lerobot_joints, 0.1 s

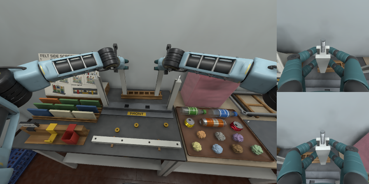R joints 109 28 -107 87 -125 57 -15, 695 -102 304, 82 3 -57, 1 -100 -3, 23, tips 18 -20 130, 19 20 130, -19 20 131, -19 -20 130. L joints 104 37 -99 91 -130 59 -21, 693 154 303, 83 0 -56, 1 -100 1, 24, tips 18 20 129, 19 -20 130, -19 -20 130, -19 20 130. Torso joints 670. Base. Head 4 42. Camera 139 6 595, 73 5 -68, 7 -100 0
{"right_j1.pos": 109.4, "right_j2.pos": 28.1, "right_j3.pos": -106.6, "right_j4.pos": 86.7, "right_j5.pos": -125.0, "right_j6.pos": 56.8, "right_j7.pos": -15.4, "right_grip.pos": 21, "right_thumb_x.pos": 18.5, "right_thumb_y.pos": -20.0, "right_thumb_z.pos": 129.7, "right_index_x.pos": 18.6, "right_index_y.pos": 19.7, "right_index_z.pos": 130.2, "right_middle_x.pos": -18.6, "right_middle_y.pos": 20.0, "right_middle_z.pos": 130.5, "right_ring_x.pos": -18.6, "right_ring_y.pos": -19.6, "right_ring_z.pos": 130.3, "left_j1.pos": 103.5, "left_j2.pos": 37.3, "left_j3.pos": -99.0, "left_j4.pos": 91.2, "left_j5.pos": -129.8, "left_j6.pos": 59.3, "left_j7.pos": -21.1, "left_grip.pos": 21, "left_thumb_x.pos": 18.4, "left_thumb_y.pos": 19.8, "left_thumb_z.pos": 129.4, "left_index_x.pos": 18.6, "left_index_y.pos": -20.0, "left_index_z.pos": 129.9, "left_middle_x.pos": -18.6, "left_middle_y.pos": -19.7, "left_middle_z.pos": 129.9, "left_ring_x.pos": -18.6, "left_ring_y.pos": 20.1, "left_ring_z.pos": 129.8, "t1.pos": 669.5, "forward.pos": 0.0, "left.pos": 0.0, "turn_left.pos": 0.0, "pan.pos": 4.0, "tilt.pos": 42.5}

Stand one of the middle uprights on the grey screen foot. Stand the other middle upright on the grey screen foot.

{"right_j1.pos": 111.5, "right_j2.pos": 30.5, "right_j3.pos": -103.2, "right_j4.pos": 96.2, "right_j5.pos": -119.3, "right_j6.pos": 63.1, "right_j7.pos": -10.5, "right_grip.pos": 8, "right_thumb_x.pos": 18.5, "right_thumb_y.pos": -1.4, "right_thumb_z.pos": 122.1, "right_index_x.pos": 18.6, "right_index_y.pos": -11.2, "right_index_z.pos": 114.1, "right_middle_x.pos": -18.6, "right_middle_y.pos": -11.9, "right_middle_z.pos": 114.5, "right_ring_x.pos": -18.6, "right_ring_y.pos": 11.2, "right_ring_z.pos": 114.4, "left_j1.pos": 105.4, "left_j2.pos": 44.7, "left_j3.pos": -96.0, "left_j4.pos": 102.3, "left_j5.pos": -122.3, "left_j6.pos": 63.5, "left_j7.pos": -20.1, "left_grip.pos": 8, "left_thumb_x.pos": 18.5, "left_thumb_y.pos": 1.5, "left_thumb_z.pos": 122.0, "left_index_x.pos": 18.6, "left_index_y.pos": 10.3, "left_index_z.pos": 114.6, "left_middle_x.pos": -18.6, "left_middle_y.pos": 10.7, "left_middle_z.pos": 114.8, "left_ring_x.pos": -18.6, "left_ring_y.pos": -10.2, "left_ring_z.pos": 115.2, "t1.pos": 669.6, "forward.pos": -0.2, "left.pos": 0.2, "turn_left.pos": 0.0, "pan.pos": 4.0, "tilt.pos": 42.5}
